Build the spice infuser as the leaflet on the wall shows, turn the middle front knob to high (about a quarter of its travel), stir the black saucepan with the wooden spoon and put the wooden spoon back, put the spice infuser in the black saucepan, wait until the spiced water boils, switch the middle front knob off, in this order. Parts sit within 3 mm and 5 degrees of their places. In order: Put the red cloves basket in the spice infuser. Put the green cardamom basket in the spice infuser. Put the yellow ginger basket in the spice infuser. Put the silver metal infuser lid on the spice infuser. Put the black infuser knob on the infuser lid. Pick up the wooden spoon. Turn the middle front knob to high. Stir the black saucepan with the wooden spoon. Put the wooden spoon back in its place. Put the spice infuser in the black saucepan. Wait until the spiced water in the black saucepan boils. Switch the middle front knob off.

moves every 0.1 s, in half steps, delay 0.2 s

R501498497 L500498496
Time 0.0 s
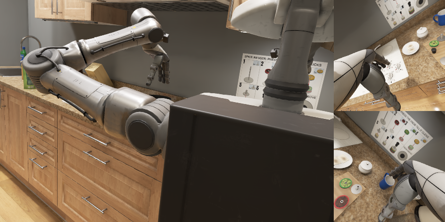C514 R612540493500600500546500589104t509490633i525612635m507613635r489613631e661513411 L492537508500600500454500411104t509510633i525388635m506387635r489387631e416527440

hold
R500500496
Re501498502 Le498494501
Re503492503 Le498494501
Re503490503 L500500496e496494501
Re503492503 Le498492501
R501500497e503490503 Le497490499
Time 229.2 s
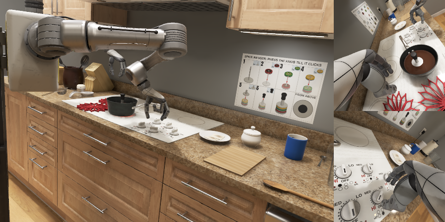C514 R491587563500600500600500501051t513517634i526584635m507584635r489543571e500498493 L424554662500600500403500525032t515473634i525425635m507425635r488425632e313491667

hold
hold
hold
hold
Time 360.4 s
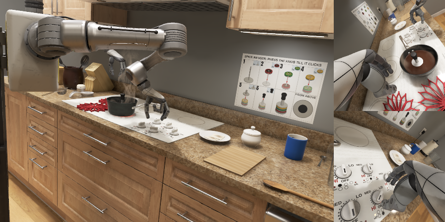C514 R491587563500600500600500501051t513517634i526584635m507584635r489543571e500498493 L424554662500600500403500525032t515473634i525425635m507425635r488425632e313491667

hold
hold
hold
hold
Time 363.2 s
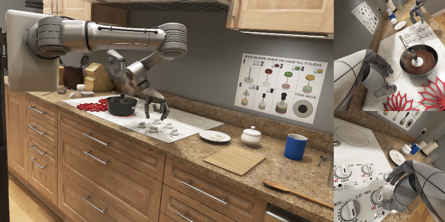C514 R491587563500600500600500501051t513517634i526584635m507584635r489543571e500498493 L424554662500600500403500525032t515473634i525425635m507425635r488425632e313491667

hold
hold
hold
hold
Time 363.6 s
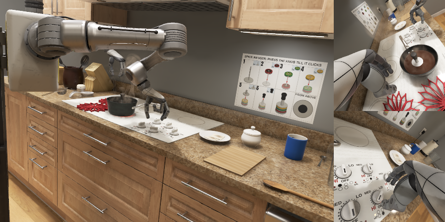C514 R491587563500600500600500501051t513517634i526584635m507584635r489543571e500498493 L424554662500600500403500525032t515473634i525425635m507425635r488425632e313491667

hold
hold
hold
hold
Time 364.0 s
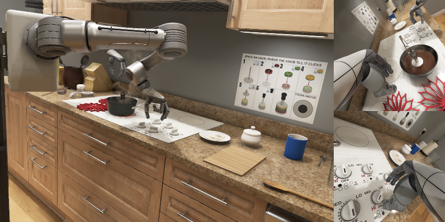C514 R491587563500600500600500501051t513517634i526584635m507584635r489543571e500498493 L424554662500600500403500525032t515473634i525425635m507425635r488425632e313491667

hold
hold
hold
hold
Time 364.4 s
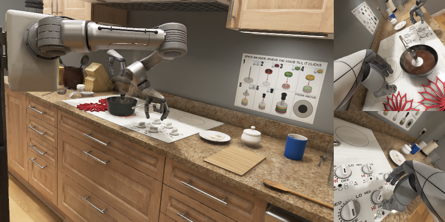C514 R491587563500600500600500501051t513517634i526584635m507584635r489543571e500498493 L424554662500600500403500525032t515473634i525425635m507425635r488425632e313491667

hold
hold
hold
hold
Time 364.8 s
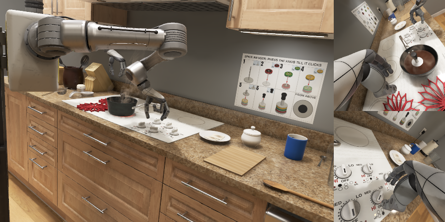C514 R491587563500600500600500501051t513517634i526584635m507584635r489543571e500498493 L424554662500600500403500525032t515473634i525425635m507425635r488425632e313491667

hold
hold
hold
hold
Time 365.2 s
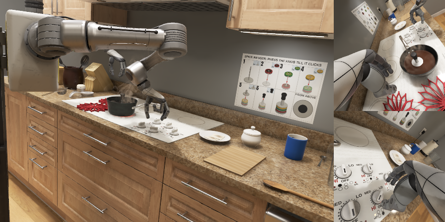C514 R491587563500600500600500501051t513517634i526584635m507584635r489543571e500498493 L424554662500600500403500525032t515473634i525425635m507425635r488425632e313491667

hold
hold
hold
hold
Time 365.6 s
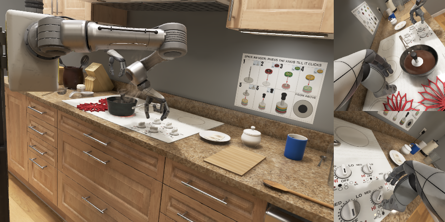C514 R491587563500600500600500501051t513517634i526584635m507584635r489543571e500498493 L424554662500600500403500525032t515473634i525425635m507425635r488425632e313491667

hold
hold
hold
hold
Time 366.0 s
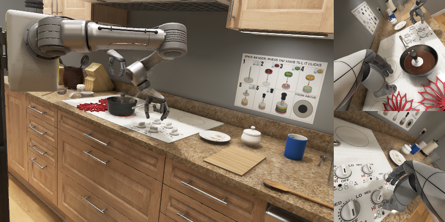C514 R491587563500600500600500501051t513517634i526584635m507584635r489543571e500498493 L424554662500600500403500525032t515473634i525425635m507425635r488425632e313491667

hold
hold
hold
hold
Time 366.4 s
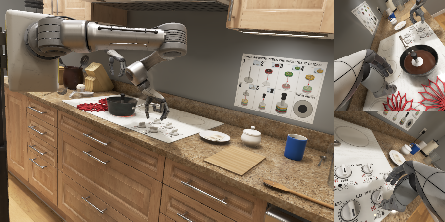C514 R491587563500600500600500501051t513517634i526584635m507584635r489543571e500498493 L424554662500600500403500525032t515473634i525425635m507425635r488425632e313491667

hold
hold
hold
hold
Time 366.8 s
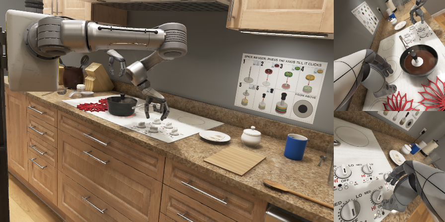C514 R491587563500600500600500501051t513517634i526584635m507584635r489543571e500498493 L424554662500600500403500525032t515473634i525425635m507425635r488425632e313491667

hold
hold
hold
hold
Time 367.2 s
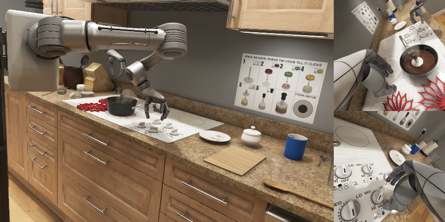C514 R491587563500600500600500501051t513517634i526584635m507584635r489543571e500498493 L424554662500600500403500525032t515473634i525425635m507425635r488425632e313491667

hold
hold
hold
hold
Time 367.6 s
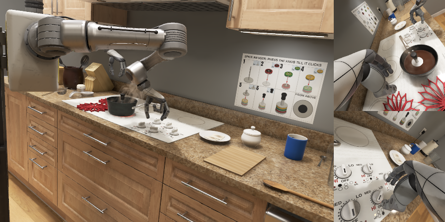C514 R491587563500600500600500501051t513517634i526584635m507584635r489543571e500498493 L424554662500600500403500525032t515473634i525425635m507425635r488425632e313491667

hold
hold
hold
hold
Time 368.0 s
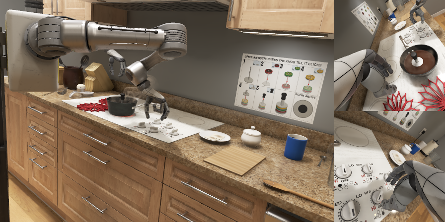C514 R491587563500600500600500501051t513517634i526584635m507584635r489543571e500498493 L424554662500600500403500525032t515473634i525425635m507425635r488425632e313491667

hold
hold
hold
hold
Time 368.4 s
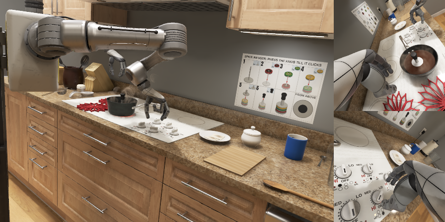C514 R491587563500600500600500501051t513517634i526584635m507584635r489543571e500498493 L424554662500600500403500525032t515473634i525425635m507425635r488425632e313491667

hold
hold
hold
hold
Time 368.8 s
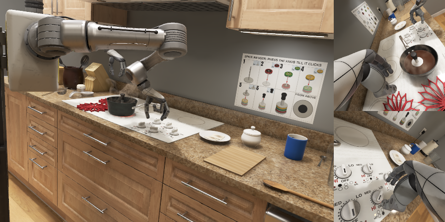C514 R491587563500600500600500501051t513517634i526584635m507584635r489543571e500498493 L424554662500600500403500525032t515473634i525425635m507425635r488425632e313491667

hold
hold
hold
hold
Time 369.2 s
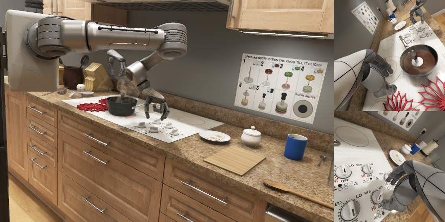C514 R491587563500600500600500501051t513517634i526584635m507584635r489543571e500498493 L424554662500600500403500525032t515473634i525425635m507425635r488425632e313491667

hold
hold
hold
hold
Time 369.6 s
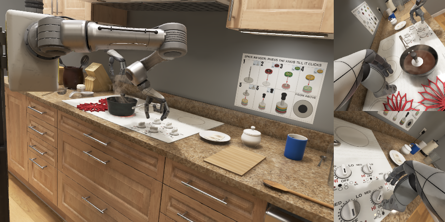C514 R491587563500600500600500501051t513517634i526584635m507584635r489543571e500498493 L424554662500600500403500525032t515473634i525425635m507425635r488425632e313491667

hold
hold
hold
hold
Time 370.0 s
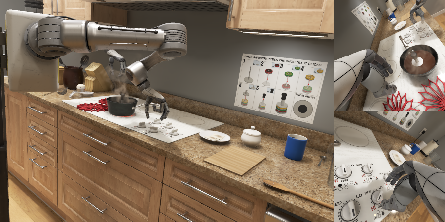C514 R491587563500600500600500501051t513517634i526584635m507584635r489543571e500498493 L424554662500600500403500525032t515473634i525425635m507425635r488425632e313491667

hold
hold
hold
hold
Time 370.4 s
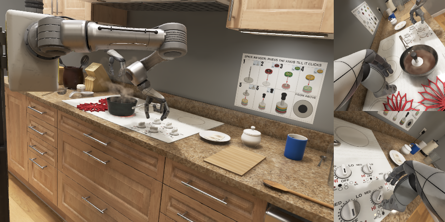C514 R491587563500600500600500501051t513517634i526584635m507584635r489543571e500498493 L424554662500600500403500525032t515473634i525425635m507425635r488425632e313491667

hold
hold
hold
hold
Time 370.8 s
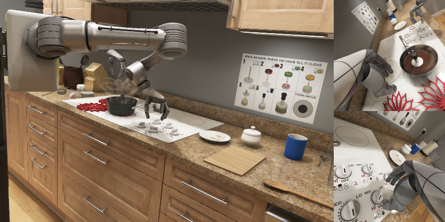C514 R491587563500600500600500501051t513517634i526584635m507584635r489543571e500498493 L424554662500600500403500525032t515473634i525425635m507425635r488425632e313491667

hold
hold
hold
hold
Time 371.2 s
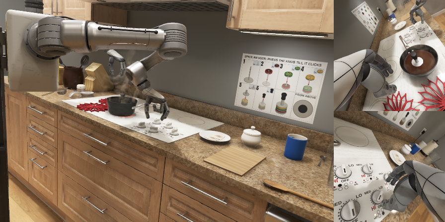C514 R491587563500600500600500501051t513517634i526584635m507584635r489543571e500498493 L424554662500600500403500525032t515473634i525425635m507425635r488425632e313491667

hold
hold
hold
hold
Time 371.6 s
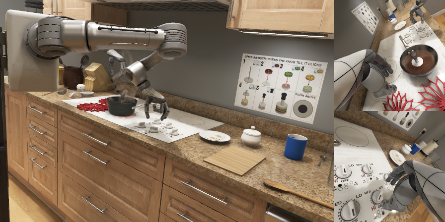C514 R491587563500600500600500501051t513517634i526584635m507584635r489543571e500498493 L424554662500600500403500525032t515473634i525425635m507425635r488425632e313491667

hold
hold
hold
hold
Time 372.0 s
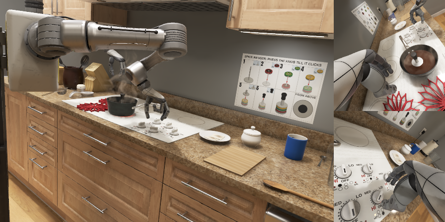C514 R491587563500600500600500501051t513517634i526584635m507584635r489543571e500498493 L424554662500600500403500525032t515473634i525425635m507425635r488425632e313491667

hold
hold
hold
hold
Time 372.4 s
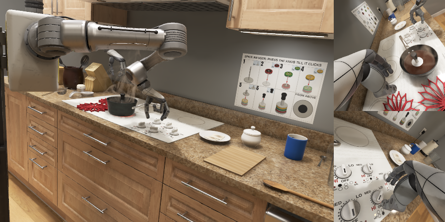C514 R491587563500600500600500501051t513517634i526584635m507584635r489543571e500498493 L424554662500600500403500525032t515473634i525425635m507425635r488425632e313491667

hold
hold
hold
hold
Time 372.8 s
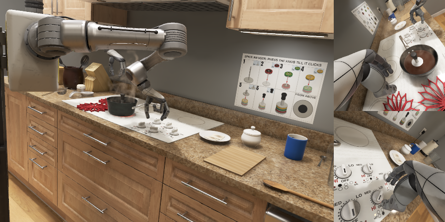C514 R491587563500600500600500501051t513517634i526584635m507584635r489543571e500498493 L424554662500600500403500525032t515473634i525425635m507425635r488425632e313491667

hold
hold
hold
hold
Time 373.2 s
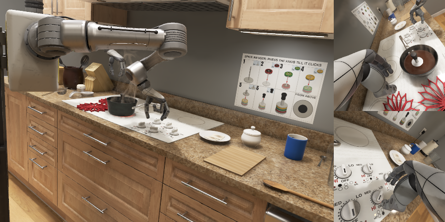C514 R491587563500600500600500501051t513517634i526584635m507584635r489543571e500498493 L424554662500600500403500525032t515473634i525425635m507425635r488425632e313491667

hold
hold
hold
hold
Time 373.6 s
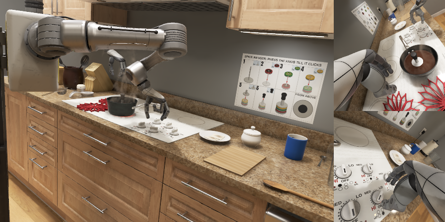C514 R491587563500600500600500501051t513517634i526584635m507584635r489543571e500498493 L424554662500600500403500525032t515473634i525425635m507425635r488425632e313491667

hold
hold
hold
hold
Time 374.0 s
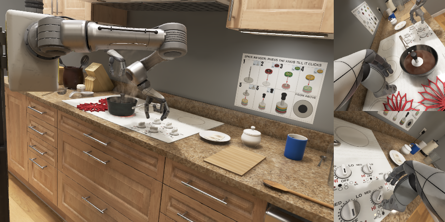C514 R491587563500600500600500501051t513517634i526584635m507584635r489543571e500498493 L424554662500600500403500525032t515473634i525425635m507425635r488425632e313491667

hold
hold
hold
hold
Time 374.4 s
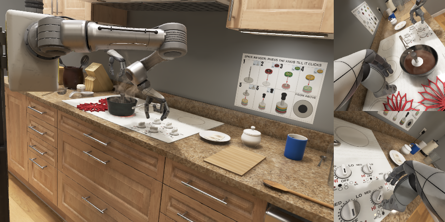C514 R491587563500600500600500501051t513517634i526584635m507584635r489543571e500498493 L424554662500600500403500525032t515473634i525425635m507425635r488425632e313491667

hold
hold
hold
hold
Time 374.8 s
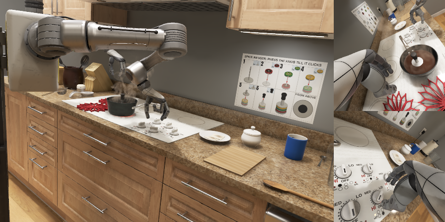C514 R491587563500600500600500501051t513517634i526584635m507584635r489543571e500498493 L424554662500600500403500525032t515473634i525425635m507425635r488425632e313491667

hold
hold
hold
hold
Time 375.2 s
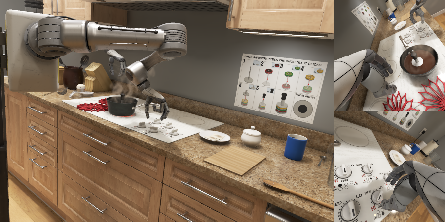C514 R491587563500600500600500501051t513517634i526584635m507584635r489543571e500498493 L424554662500600500403500525032t515473634i525425635m507425635r488425632e313491667

hold
hold
hold
hold
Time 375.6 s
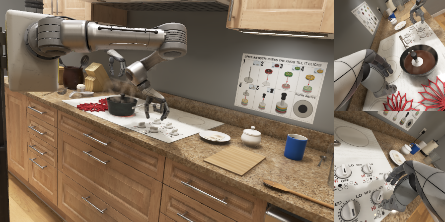C514 R491587563500600500600500501051t513517634i526584635m507584635r489543571e500498493 L424554662500600500403500525032t515473634i525425635m507425635r488425632e313491667

hold
hold
hold
hold
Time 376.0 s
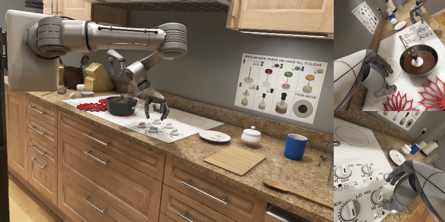C514 R491587563500600500600500501051t513517634i526584635m507584635r489543571e500498493 L424554662500600500403500525032t515473634i525425635m507425635r488425632e313491667

hold
hold
hold
hold
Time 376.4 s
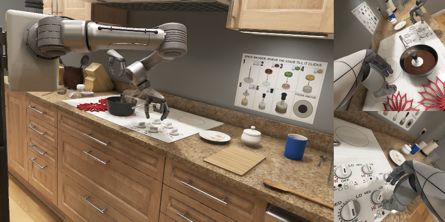C514 R491587563500600500600500501051t513517634i526584635m507584635r489543571e500498493 L424554662500600500403500525032t515473634i525425635m507425635r488425632e313491667

hold
hold
hold
hold
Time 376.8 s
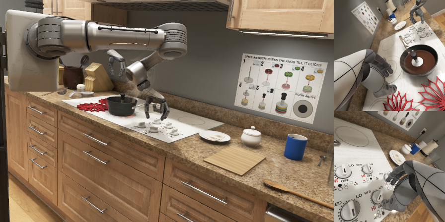C514 R491587563500600500600500501051t513517634i526584635m507584635r489543571e500498493 L424554662500600500403500525032t515473634i525425635m507425635r488425632e313491667

hold
hold
hold
hold
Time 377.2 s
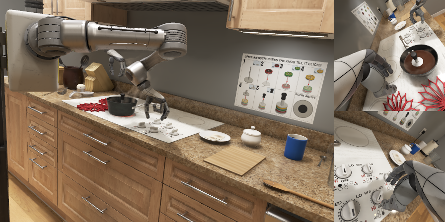C514 R491587563500600500600500501051t513517634i526584635m507584635r489543571e500498493 L424554662500600500403500525032t515473634i525425635m507425635r488425632e313491667

hold
hold
hold
hold
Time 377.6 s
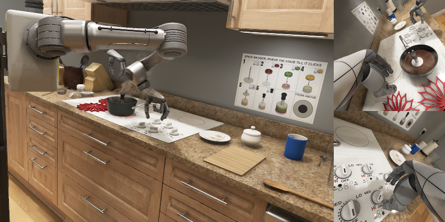C514 R491587563500600500600500501051t513517634i526584635m507584635r489543571e500498493 L424554662500600500403500525032t515473634i525425635m507425635r488425632e313491667

hold
hold
hold
hold
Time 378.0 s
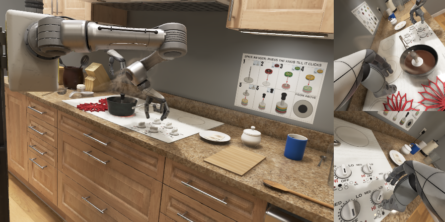C514 R491587563500600500600500501051t513517634i526584635m507584635r489543571e500498493 L424554662500600500403500525032t515473634i525425635m507425635r488425632e313491667

hold
hold
hold
hold
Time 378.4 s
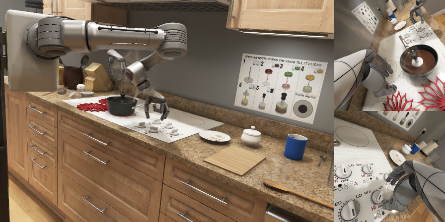C514 R491587563500600500600500501051t513517634i526584635m507584635r489543571e500498493 L424554662500600500403500525032t515473634i525425635m507425635r488425632e313491667

hold
hold
hold
hold
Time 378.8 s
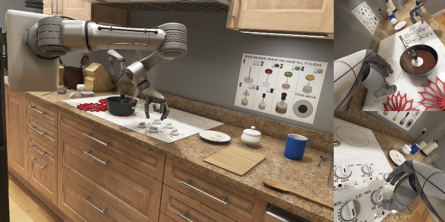C514 R491587563500600500600500501051t513517634i526584635m507584635r489543571e500498493 L424554662500600500403500525032t515473634i525425635m507425635r488425632e313491667

hold
hold
hold
hold
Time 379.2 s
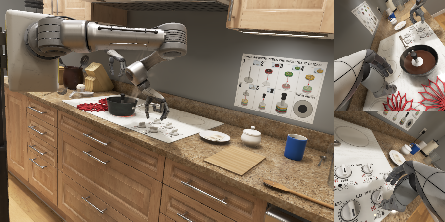C514 R491587563500600500600500501051t513517634i526584635m507584635r489543571e500498493 L424554662500600500403500525032t515473634i525425635m507425635r488425632e313491667

hold
hold
hold
hold
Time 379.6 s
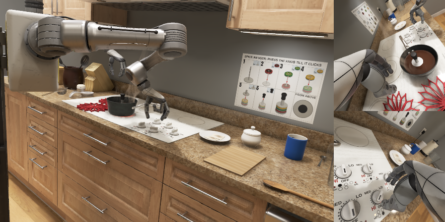C514 R491587563500600500600500501051t513517634i526584635m507584635r489543571e500498493 L424554662500600500403500525032t515473634i525425635m507425635r488425632e313491667

hold
hold
hold
hold
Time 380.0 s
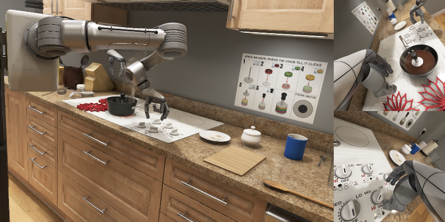C514 R491587563500600500600500501051t513517634i526584635m507584635r489543571e500498493 L424554662500600500403500525032t515473634i525425635m507425635r488425632e313491667

hold
hold
hold
hold
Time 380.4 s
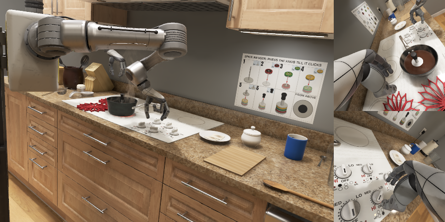C514 R491587563500600500600500501051t513517634i526584635m507584635r489543571e500498493 L424554662500600500403500525032t515473634i525425635m507425635r488425632e313491667

hold
hold
hold
hold
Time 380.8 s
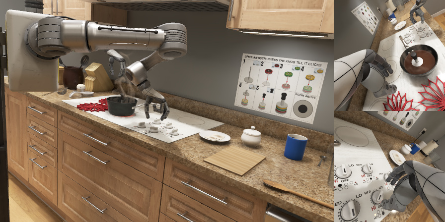C514 R491587563500600500600500501051t513517634i526584635m507584635r489543571e500498493 L424554662500600500403500525032t515473634i525425635m507425635r488425632e313491667

hold
hold
hold
hold
